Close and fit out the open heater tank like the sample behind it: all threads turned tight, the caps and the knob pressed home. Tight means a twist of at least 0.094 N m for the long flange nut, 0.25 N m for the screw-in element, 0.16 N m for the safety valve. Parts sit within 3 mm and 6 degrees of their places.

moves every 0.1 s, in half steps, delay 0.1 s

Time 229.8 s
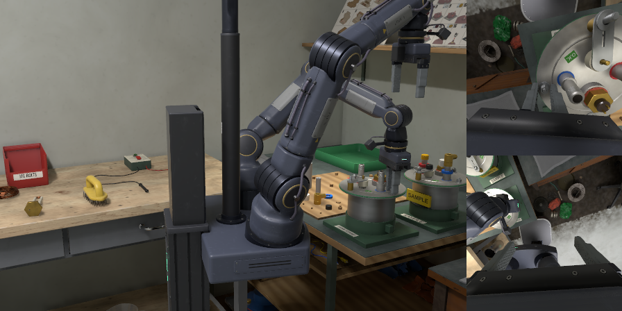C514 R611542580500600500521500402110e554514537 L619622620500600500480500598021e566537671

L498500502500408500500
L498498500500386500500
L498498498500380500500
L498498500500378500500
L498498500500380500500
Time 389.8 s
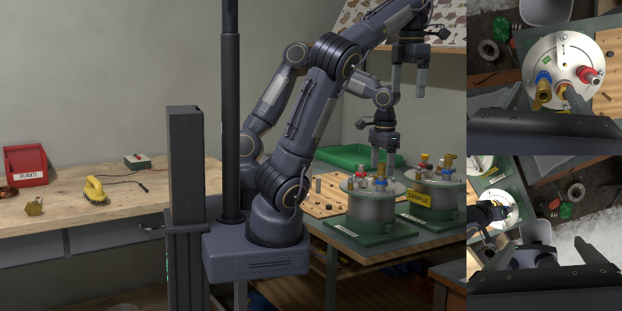C514 R611542580500600500521500402110e554515537 L613608629500600500468500595081e550523668

L498498500500376500500
L498498502500376500500
L498498500500376500500e491488465
L498500500500378500500
L498500500500378500500
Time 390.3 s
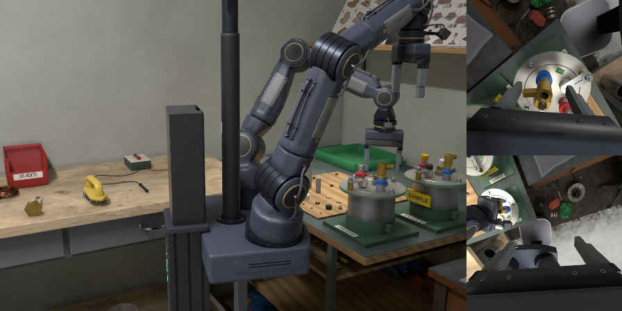C514 R611542580500600500521500402110e554515537 L613608629500600500401500514081e547520661

L498500500500378500500
L496498500500378500500
L496498500500378500500
L498498502500378500500
L498500502500378500500
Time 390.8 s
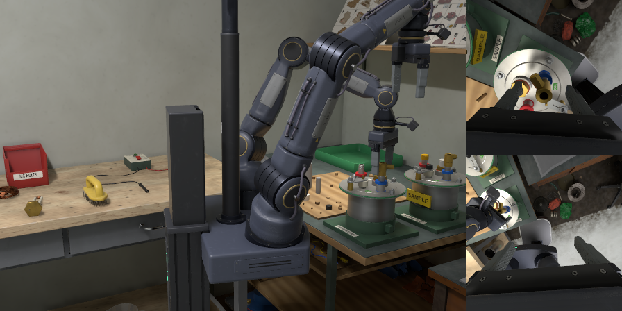C514 R611542580500600500521500402110e554514537 L613608629500600500443500418081e545518654

L498498500500378500500
L498498500500378500500e491498459
L498498500500378500500
L498500500500380500500
L498500500500378500500
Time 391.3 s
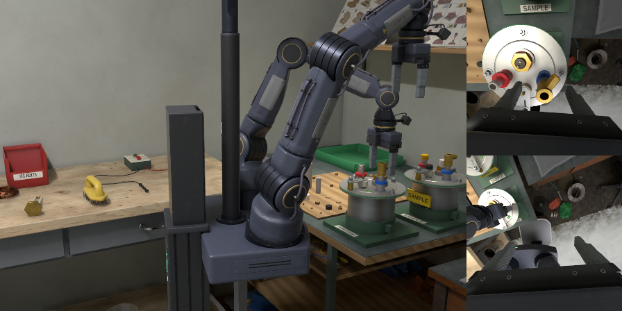C514 R611542580500600500521500402110e554515537 L613608628500600500548500412081e543517644

L498498500500378500500
L498498500500378498500
L498498502500376498500
L496500502500376500500
L496500502500378500500e496512448
